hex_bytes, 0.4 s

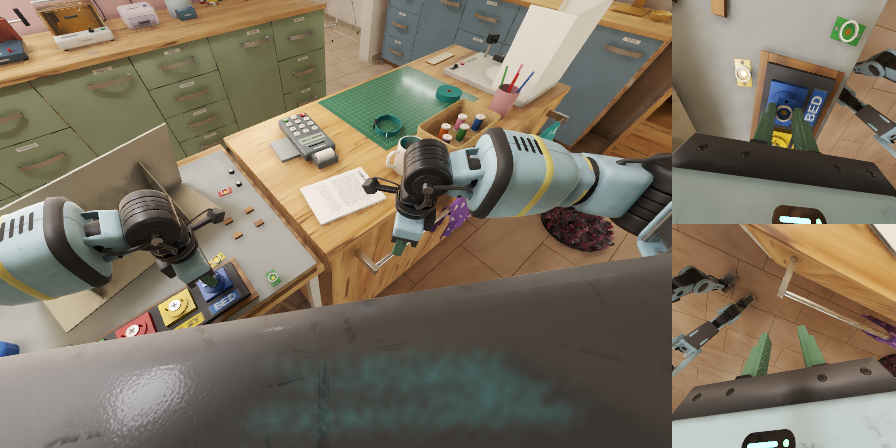R 139 476 297, 0 100 0, 27 0 96, 38. L -279 517 234, 1 100 1, 63 1 -77, 23. Base. Head -9 54. Camera 599, 0 81 59, 100 0 0

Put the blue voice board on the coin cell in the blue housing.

800800800800800800A757F881281B800800800E15800800800800800
